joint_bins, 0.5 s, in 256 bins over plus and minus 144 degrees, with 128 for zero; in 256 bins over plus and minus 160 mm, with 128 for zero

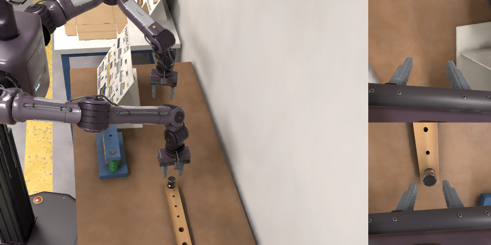R joints 93 2 -127 48 -62 25 34, 619 -90 104, 0 0 -100, -96 -29 0, 46. L joints 106 43 -125 86 -66 13 43, 537 285 152, 0 -1 -100, -100 0 0, 62. Torso joints 851. Base. Camera 639 -1131 1401, 0 71 -70, 99 8 8

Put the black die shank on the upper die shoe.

127 127 128 127 129 128 128 108 128 128 128 128 128 128 128 144 128 128 128 128
